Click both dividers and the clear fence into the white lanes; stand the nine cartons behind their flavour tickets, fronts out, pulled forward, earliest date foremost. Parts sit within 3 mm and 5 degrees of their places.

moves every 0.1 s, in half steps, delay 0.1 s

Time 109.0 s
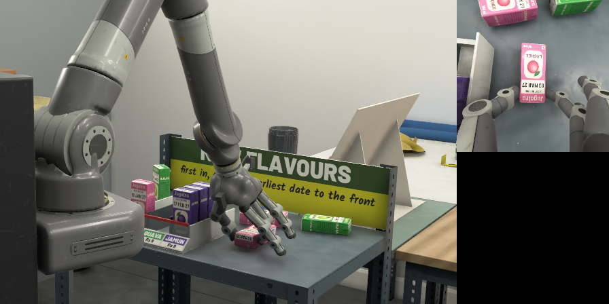C511 R514628667525591532586494449046t500463676i530594676m500532678r470596675e467478605

R513438521501500504500e509480451
R514448525501500504500e512488460
R513464519e511494475
R506480513501498502500e506498487
Re503500495
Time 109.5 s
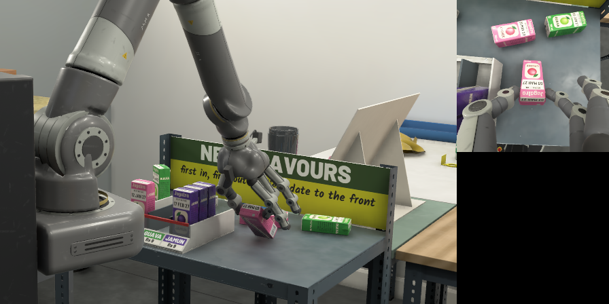C511 R517615673523591533586497449046t500463676i530594676m500532678r470595676e469475597

hold
R500500500502500499500
hold
hold
R500496500t500511498i500502500m500482495r500501500
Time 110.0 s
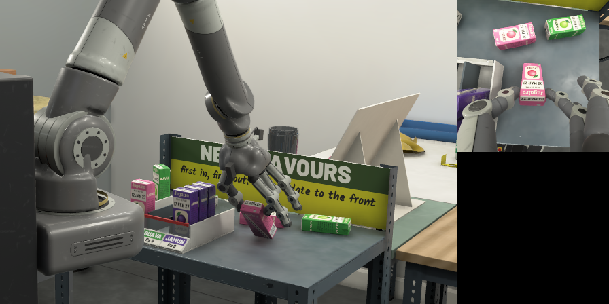C511 R518615673523591534586498449046t500463676i530594676m500532678r470595676e469475597

R500488500t500513497m500480494
R499474498t500514497i500501500m500479494
R499456498r500499500
R499434498i500499500
R500410500
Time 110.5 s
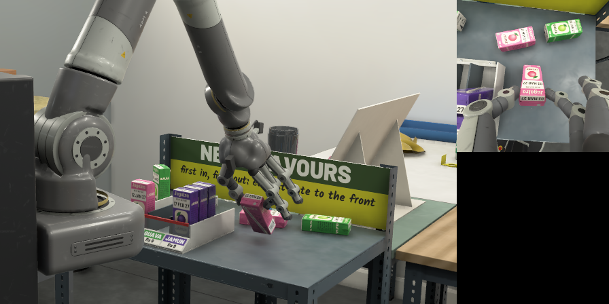C511 R518605673523591534586498449044t500464676i530595676m500532678r470595676e465471591

R496396501499496498500
R491392503497488497500
R478410509492468490500
R461440517486446482500
R453466522484434476500
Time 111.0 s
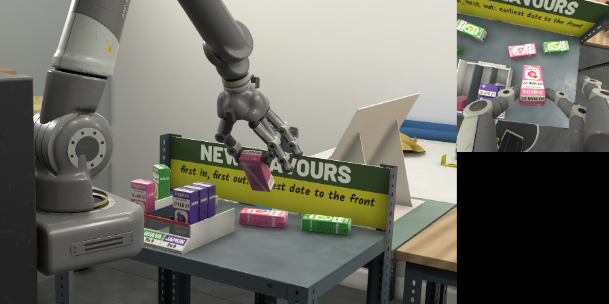C511 R514582674522591534593490466044t500464676i530595676m500532678r470595676e454465579

R449482523484430476500
R450490521484430476500
R450494521484432476500
R450496521484432476500
R450494521484432478500
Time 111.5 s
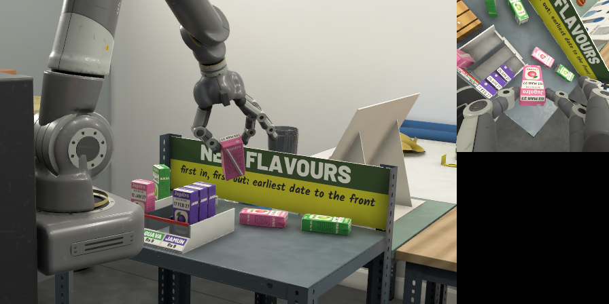C511 R499578681521592534585466539044t500464676i530595676m500532678r470595676e450465579

R449494519484432478500
R450494521486432475500
R450494521486430475500
R450494521484430478500
R450494521484432478500
